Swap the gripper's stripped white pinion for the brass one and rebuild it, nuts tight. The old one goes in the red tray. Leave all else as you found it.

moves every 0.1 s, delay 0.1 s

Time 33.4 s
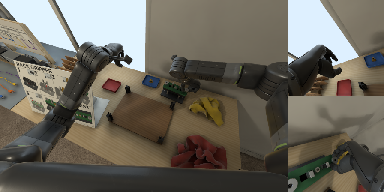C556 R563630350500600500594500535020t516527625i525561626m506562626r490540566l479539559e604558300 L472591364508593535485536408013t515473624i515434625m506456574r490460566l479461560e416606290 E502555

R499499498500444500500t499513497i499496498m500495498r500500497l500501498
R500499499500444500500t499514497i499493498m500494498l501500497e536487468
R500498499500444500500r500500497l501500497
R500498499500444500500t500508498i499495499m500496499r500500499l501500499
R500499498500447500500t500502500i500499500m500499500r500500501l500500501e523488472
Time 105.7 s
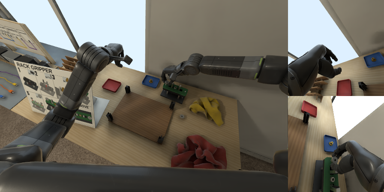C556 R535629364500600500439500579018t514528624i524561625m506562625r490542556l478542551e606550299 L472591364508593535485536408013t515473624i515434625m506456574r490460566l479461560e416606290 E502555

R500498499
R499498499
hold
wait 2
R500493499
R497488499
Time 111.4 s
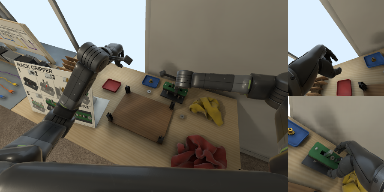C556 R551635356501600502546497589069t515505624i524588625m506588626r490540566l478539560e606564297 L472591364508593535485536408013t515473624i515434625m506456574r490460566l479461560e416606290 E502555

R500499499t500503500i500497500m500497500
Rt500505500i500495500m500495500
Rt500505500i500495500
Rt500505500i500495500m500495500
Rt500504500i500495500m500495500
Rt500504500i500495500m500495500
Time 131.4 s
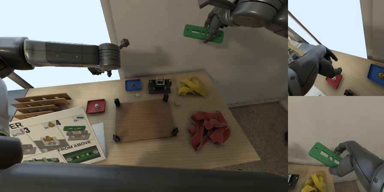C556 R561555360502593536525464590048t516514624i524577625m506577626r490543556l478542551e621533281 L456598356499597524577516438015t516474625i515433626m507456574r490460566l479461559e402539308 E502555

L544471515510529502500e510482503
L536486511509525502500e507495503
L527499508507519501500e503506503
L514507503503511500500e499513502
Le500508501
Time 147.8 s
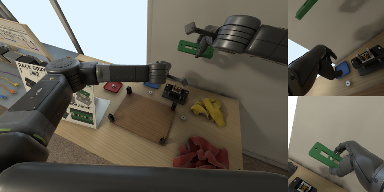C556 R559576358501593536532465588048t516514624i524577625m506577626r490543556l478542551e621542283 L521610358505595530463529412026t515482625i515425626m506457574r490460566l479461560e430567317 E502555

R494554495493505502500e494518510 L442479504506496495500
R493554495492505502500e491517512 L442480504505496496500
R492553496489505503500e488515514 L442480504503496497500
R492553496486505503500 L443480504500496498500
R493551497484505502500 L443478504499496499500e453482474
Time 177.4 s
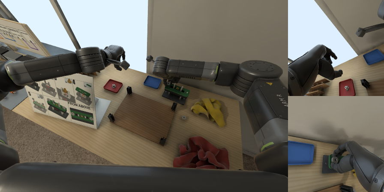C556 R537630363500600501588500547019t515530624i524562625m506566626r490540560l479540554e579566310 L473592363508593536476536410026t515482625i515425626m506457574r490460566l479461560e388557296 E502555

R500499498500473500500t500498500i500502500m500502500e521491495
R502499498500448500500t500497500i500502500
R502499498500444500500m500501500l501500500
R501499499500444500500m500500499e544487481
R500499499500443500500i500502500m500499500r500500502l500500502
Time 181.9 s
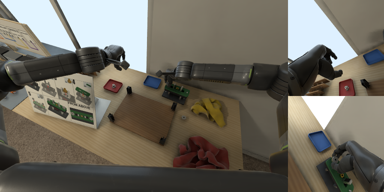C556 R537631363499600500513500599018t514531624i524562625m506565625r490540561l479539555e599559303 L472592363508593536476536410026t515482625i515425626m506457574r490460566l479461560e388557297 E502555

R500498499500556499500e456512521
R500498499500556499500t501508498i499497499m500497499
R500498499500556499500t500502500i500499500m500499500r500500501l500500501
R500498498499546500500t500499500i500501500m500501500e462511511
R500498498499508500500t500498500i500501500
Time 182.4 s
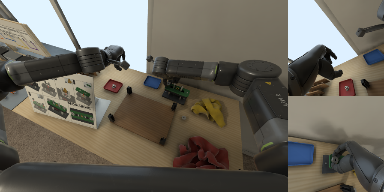C556 R537631363500600501590500544019t514530624i524563625m506566625r490540559l479539554e579566311 L473593362508593535476536410026t515482625i515425626m506457574r490460566l479461560e388557296 E502555

R500498499500469500500t500497500i500501500m500501500
R502498498500448500500e540486488 L502498498500500500500
R502499498500443500500i500501500m500500499
R501499499500444500500e543486481
R500500499500444500500m500499500
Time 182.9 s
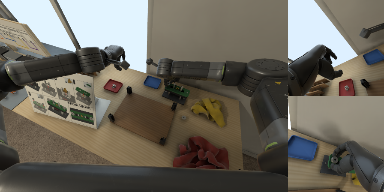C556 R537630363500600500549500587024t514527624i525565625m506567625r490540560l479539554e595560305 L473592363508593535476536410026t515482625i515425626m506457574r490460566l479461560e388557297 E502555

R500499499500444500500e536486479
R501499499500446501500t501504500i499496500m500498501r500500506l500500505
R501498499500453501500t501505500i499495500m500495500e519480488
R501499499500461501500t501505500i499495500m500495500
R501499500500466501500t500502499i499498499m500498499e501481500
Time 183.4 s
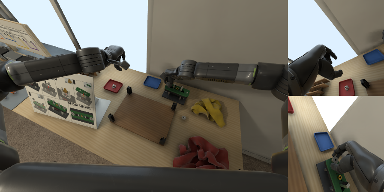C556 R537630362501600499462501593020t515529625i524563626m506565626r490540565l479539559e607552298 L472593363508593535476536410026t515482625i515425626m506457574r490460566l479461560e388557297 E502555

R501499500501477501500t500507498i499497499m500497498r500500499l500500499
Rt500511496i499495498m500496497r500500497l501500497
Rt500511497i500496498m500497498
R500498500t500508498i500496499m500498499r500500497
R500498500500500500500r500500497l500500498
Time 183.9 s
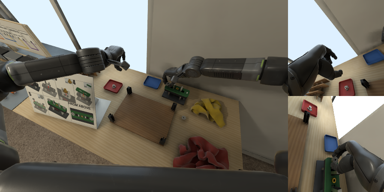C556 R537631363500600500439500580018t515530624i524563625m506564625r490540563l479539557e607550298 L473593363508593535476536410026t515482625i515425626m506457574r490460566l479461560e388557297 E502555

Rt499507498l500500498
Rr500500497l500500498
R499498499500505500500r500500497l500501498
R500499499500518500500
R500499499500530500500t499508498r500501498l500501498
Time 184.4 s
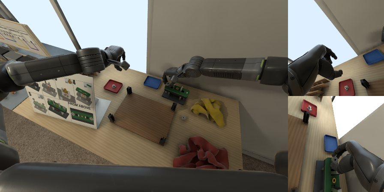C556 R537631363500600500443500582019t515530624i524562625m506564625r491540559l479540554e607551298 L473593363508593535476536410026t515482625i515425626m506457574r490460566l479461560e388557297 E502555

R500499500500539500500
R500499500500547500500
R500499500501553500500t502508498m500497499r499501499l500501499
R500499500501556500500t502510498m500496499e465514521
R500499500500557500500t502511497i498495498r499501499l500501499
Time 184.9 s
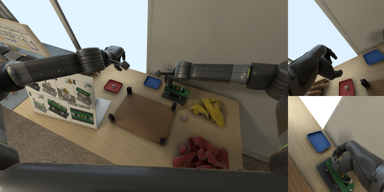C556 R537631363499600500517500599019t513530624i524562625m506565625r490541557l478541552e598559303 L473593363508593535476536410026t515482625i515425626m506457574r490460566l479461560e388557297 E502555

R500498499500556499500r500501499e456511521
R500498499500556499500t501507498i499497499m500498499 L500498499
R501498499499557499500t500501500i501499500m500499500r500500501
R501499498499540500500t500499500i501500500m500501500r500499501e467509509
R500499498500500500500t500498500i500501500m500501500
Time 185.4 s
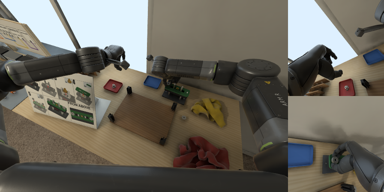C556 R537630363500600500591500542020t513529624i525563625m506565625r490542557l478542551e578565311 L473592362508593535476536410026t515482625i515425626m506457574r490460566l479461560e388557296 E502555

R501499498500463500500t501498500i500502500m500502499
R502499498500446500500t501498500e542487487
R501499498500444500500i500502500
R500499498500444500500i500503500r500500502l500499501e542485481
R500499499500444500500i499502500m500500501l501498505
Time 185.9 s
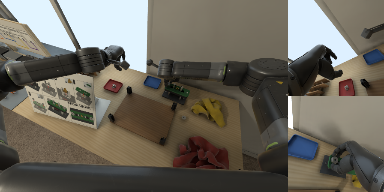C556 R537631363500600500546500589025t514527624i525566625m506567624r490541557l478542551e596559305 L472592363508593535476536410026t515482625i515425626m506457574r490460566l479461560e388557297 E502555

R501499499500444500500t501499500r500499506l500499503e534486480
R501499499500447501500t501504501i499494500m500497501r500499507l501498507
R501499499500455501500t501504500i500495500m500495500e517481489
R501499499500463501500t501505500i500494500m500495500
R501498500500470501500t500502499i500498499m500499499
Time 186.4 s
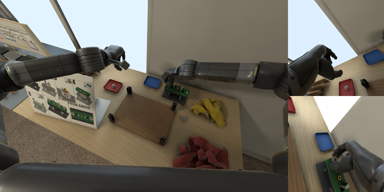C556 R537631362501600500460500592021t515529625i524564626m506565626r490540565l479539559e607551298 L472592363508593535476536410026t515482625i515425626m506457574r490460566l479461560e387557297 E502555

R500498500500493501500t500506499i499496499m500498499e501501499
R500499500500518500500t500510497i499495498m500496498r500500497l500500498
R500499499500534500500t500514496i499494498m500495498l501500497
R500498500501543500500r500500497
R500498500501551500500t501510498r500500497l501501497
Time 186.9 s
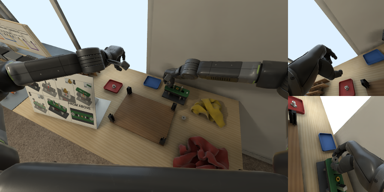C556 R537631362500600499473501596018t514530624i524562625m507565625r490540563l479539557e605556299 L472593363508593535476536410026t515482625i515425626m506457574r490460566l479461560e388557297 E502555

R500498500501555500500t502510497m499494498r500500497e468514520
R500498500500557500500t502511497l500500498
R501498500500557499500r500500497l500500498e456512522
R501498499500556499500t502509498i499496499m500495499
R501498499500556499500t500503499i500498499m500498499r500501500l500501500e454512516
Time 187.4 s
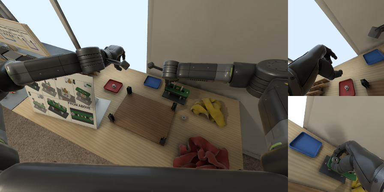C556 R537631363500600500563500578018t514530624i524562625m506564625r490540559l479539554e587563308 L473592363508593535476536410026t515482625i515425626m506457574r490460566l479461560e388557296 E502555

R501499498500551500500t500499500i500501500m500501500r500500502l500500501
R501498498500517500500i500501500m500501500
R501499498500476500500t500498500i500502500m500502500
R502499498500450500500t500497500i500502500m500502499e537485490
R502499498500444500500i500502500
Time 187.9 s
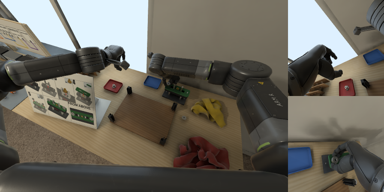C556 R537631363500600500581500558022t514528624i524564625m506567626r491540561l479540555e586563309 L473592362508593535476536410026t515482625i515425626m506457574r490460566l479461560e388557296 E502555

R501499499500443500500m500501500
R500500499500443500500i500501500m500499500r500500501l501500502e542487479
R500499499500443500500i500501500r500500502l500500503
R500498498500444500500t501502500i499498500m500498500r500500505l500500505e531484481
R501498498501451501500t501505500i499496500m500496500e522481486
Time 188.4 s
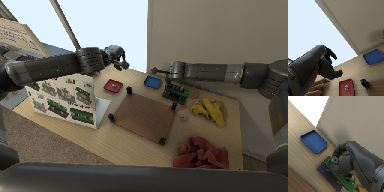C556 R537631363501600499497501600025t514527624i524566625m506567625r491540562l479539557e604556300 L472593363508593535476536410026t515482625i515425626m506457574r490460566l479461560e388557296 E502555

R501498499501459501500m500496500
R500499499500464501500t500504500i500495500m500495500
R500498500500474501500t500502499i500499499m500499499e499486501
R501498500501487501500t499506498i500497499m500498499r499501498l500500498
Rt500511497i499497499m500496498r500500497
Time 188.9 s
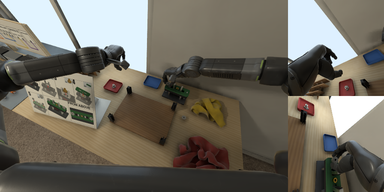C556 R537631363501600500440501580019t516529624i524563625m506564625r491540566l479539560e607549298 L472592363508593535476536410026t515482625i515425626m506457574r490460566l479461560e388557296 E502555

Ri499496499l501500497
Rt499511497i499495499m500495498r500500497
R500499500500503500500r500500497l501501498
R500499500499516500500r500500497l500500498e502516498
R500499500500529500500t498511497r500500497l500500498
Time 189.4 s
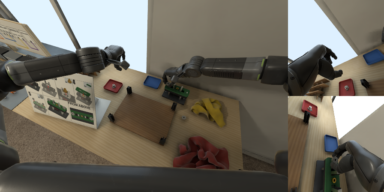C556 R537631363500600500442500581017t516530624i524562625m506564625r490540561l479540556e607551298 L472592363508593535476536410026t515482625i515425626m506457574r490460566l479461560e388557297 E502555

R501499500501538500500l500500498
R501499500501546500500r500501497l500501498
R501499500500553500500
R500499500500556500500l500501498
R501499500500556499500e460512522
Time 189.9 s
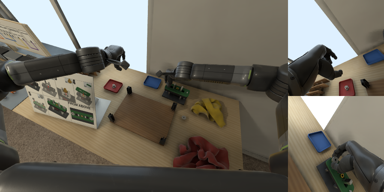C556 R537631363499600500514500599017t514531624i524562625m506565625r491541558l479541553e600561302 L473592363508593535476536410026t515482625i515425626m506457574r490460566l479461560e388557297 E502555

R501499499500556499500t501511497r499501499l500501498
R501499498500556499500t501508498i500498499m500496499e455512518
R501499498500556500500t500502500i500499500m500499500r500500501l500500501
R501499498500546499500t500499500i500501500m500501500r501499501
R501499497500508499500t500498500e492501503
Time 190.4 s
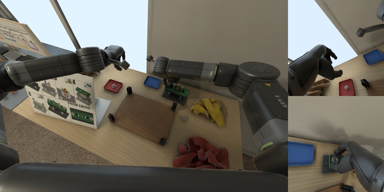C556 R537631363499600501589500545019t514530624i524562625m507566625r490541557l478541552e579568310 L473593363508593535476536410026t515482625i515425626m506457574r490460566l479461560e388557296 E502555

R501499498500469500500t500498500i500502500m500502500
R502498498500448500500t500497500i500502500
R501498498500444500500m500502500e544485484
R501499498500443500500m500500499
R500499499500443500500e541485479
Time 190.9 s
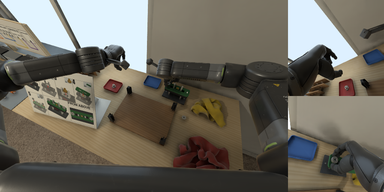C556 R537630363500600500550500587025t514527624i524566626m506568625r491540558l478541553e595562305 L473592362508593535476536410026t515482625i515425626m506457574r490460566l479461560e388557297 E502555

R500499499500443500500i499501500m500499500r500500502l500499501
R500498499500445501500t501503500i500496500m500498501r499500508l501498507
R501499499500452501500t501505500i500494500m500496501e518479489
R501498499500458501500m499500500e506465498
R500498499501467501500t501504500i500499499m500501499e495462505
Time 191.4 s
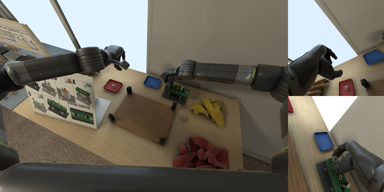C556 R537631362501600499462501593020t515530624i524563626m506566626r490540565l479539559e606552298 L472592363508593535476536410026t515482625i515425626m506457574r490460566l479461560e387557297 E502555

R500498500501491501500t500502499i499497499m500497499e499486501
R501497500501517500500t500506498i499495498m500494499r500500498l500500498e501512499
R501498500500532500500t499508498r500500497
R501498500501542500500t500508498l501500497
R501499500501549500500m500495498r500500497l501500497e479515514
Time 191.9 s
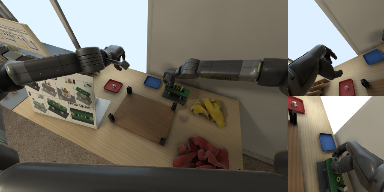C556 R537631362500600499472501596017t515531624i524561625m506565626r490540564l479539558e605554299 L472593363508593535476536410026t515482625i515425626m506457574r490460566l479461560e388557296 E502555

R501498500501554500500i499495499r500500497
R501498500500556500500t500509498m500494498l500500498
R501498499500556500500t500510497r500500497l500500498e458512521
R501498499500556499500t500509498
R501498498500557499500t500503499i500498499m500498499r500500499l501500500
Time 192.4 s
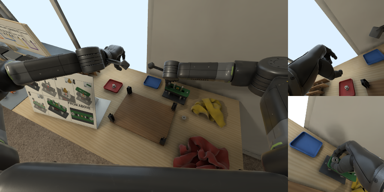C556 R537631363499600500561500579017t515531624i524561626m507565626r490540560l479539554e587560309 L473592362508593535476536410026t515482625i515425626m506457574r490460566l479461560e388557296 E502555

R501498498500553499500t500499500i500501500m500501500r500500502l500500501e457513512
R501498497500521499500t500498500r500500502
R501498498500479500500t500498500i500502500m500501500l500500501
R502499498500452500500t500497500i500502500m500501500
R502499498500444500500i500502500m500502500e544484485
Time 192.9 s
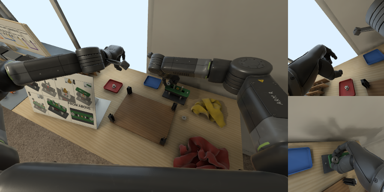C556 R537631363500600500582500557022t515529624i525564626m507567626r490540561l479539555e585562309 L473592362508593535476536410026t515482625i515425626m506457574r490460566l479461560e388557296 E502555

R501499498500443500500m500501500
R500499499500443500500e541486480
R500499499500443500500i499502500r500500501l500500501
R501499499500444501500t500502500i499496499m500497499r500500505l500500504e532486480
R501499499500450501500t500505500i499493499m500493499e520482487
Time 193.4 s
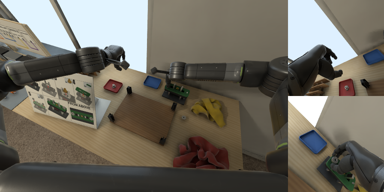C556 R537631363501600499499501600025t515527624i524566626m507568626r490540562l479539556e604555300 L472592363508593535476536410026t515482625i515425626m506457574r490460566l479461560e388557296 E502555

R501498499501459501500i500494499
R500498498500465501500t500502500i499500500m499500500e502481499
R500498499500473501500t500504499i499499500m499499499
R500498500501485501500t500507498i499497499m500496498r500501498l500500498
R501498500t500511497i500494498m500494498r500500497
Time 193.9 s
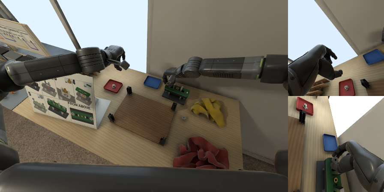C556 R537631362500600499441501581019t516530624i523563626m506565625r490540566l479539559e606547299 L473592363508593535476536410026t515482625i515425626m506457574r490460566l479461560e388557296 E502555

Rt499509497i500496498m500496498l501500497
Rt499506498i500497499m500497499r500500497
R500498500500501500500t498508498i499496499r500500497l501501498
R500499500500512500500t499509498m500496499l500500498e503511498
R500499500500525500500t499510497r500500497l500500498e505522496
